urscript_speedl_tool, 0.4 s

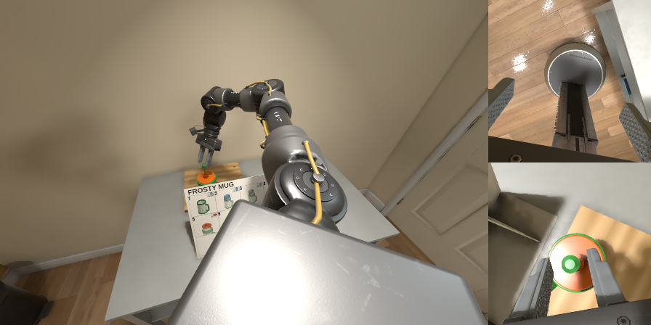R -183 507 601, -30 87 -38, -79 0 61, 36. L -341 230 -89, 0 100 0, 39 0 92, 110. Base. Head -67 40. Camera 765, 0 65 76, 100 0 0

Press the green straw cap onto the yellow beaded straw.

speedl(in_tool([0.072, 0.000, -0.128, 0.00, 0.00, 0.00]), a=5) # right
rq_move(172) # right
speedl(in_tool([0.000, 0.000, 0.000, 0.00, 0.00, 0.00]), a=5) # left
rq_move(0) # left
set_base([0.000, 0.000, 0.000])
set_head([0.00, 0.00])
